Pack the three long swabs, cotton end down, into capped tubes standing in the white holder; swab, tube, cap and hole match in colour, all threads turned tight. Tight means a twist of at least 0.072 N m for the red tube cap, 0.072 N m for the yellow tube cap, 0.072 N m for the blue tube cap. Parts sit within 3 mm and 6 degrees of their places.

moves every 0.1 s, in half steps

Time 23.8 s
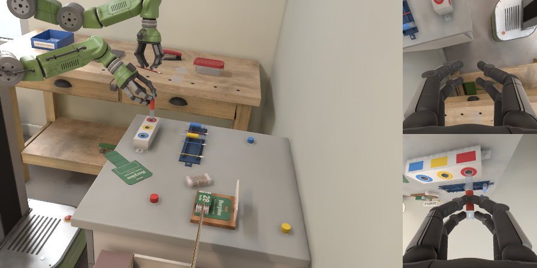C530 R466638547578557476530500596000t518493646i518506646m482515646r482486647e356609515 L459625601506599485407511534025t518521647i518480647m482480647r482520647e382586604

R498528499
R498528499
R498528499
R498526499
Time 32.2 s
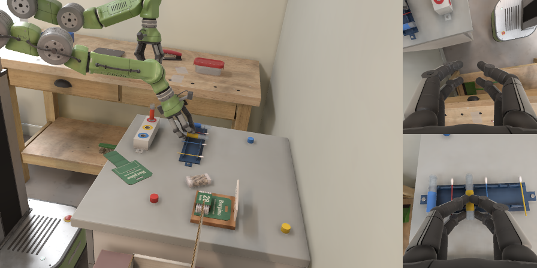C530 R505659532557582493487500401000t518493646i518506646m482515646r482486647e397588518 L459625601506599485407511534025t518521647i518480647m482480647r482520647e382586604

Ri500496498
R498496499r500505498
R496486499501502498500
R493474497503506497500
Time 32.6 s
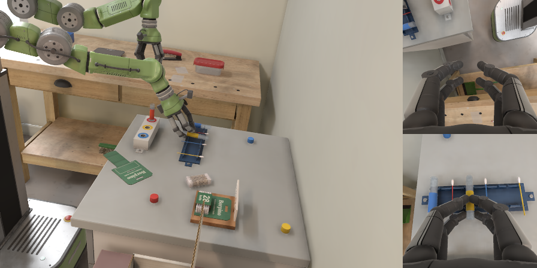C530 R505658532557582493486501401000t518493646i518506646m482515646r482486646e396588518 L459625601506599485407511534025t518521647i518480647m482480647r482520647e382586604

R486460495511518495500
R480450492521534493500
R473448490533548490500
R467452489540560488500
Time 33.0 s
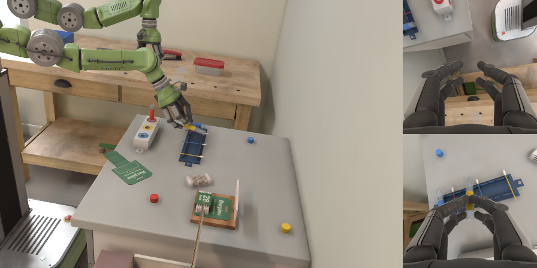C530 R501648530560580491460520410000t518493646i518506646m482515646r482486646e390589516 L459625601506599485407511534025t518521647i518480647m482480647r482520647e382586604

R462458488544566486500
R458464489545568483500
R455470490547566483500
R453474493549566482500i500497498
